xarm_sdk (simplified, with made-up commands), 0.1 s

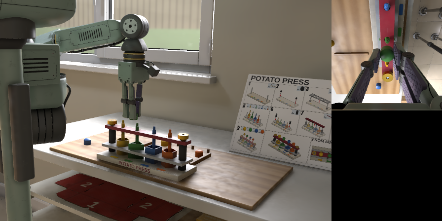R 540 4 969, 0 0 -100, -100 -9 0, 24. Base. Camera -202 -748 1184, 75 63 -19, 65 -76 3
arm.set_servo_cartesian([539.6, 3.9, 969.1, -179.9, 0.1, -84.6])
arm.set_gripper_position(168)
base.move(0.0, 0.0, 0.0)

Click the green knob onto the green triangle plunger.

arm.set_servo_cartesian([540.4, -1.1, 968.1, -179.9, 0.1, -84.6])
arm.set_gripper_position(102)
base.move(-0.1, 0.0, 0.0)
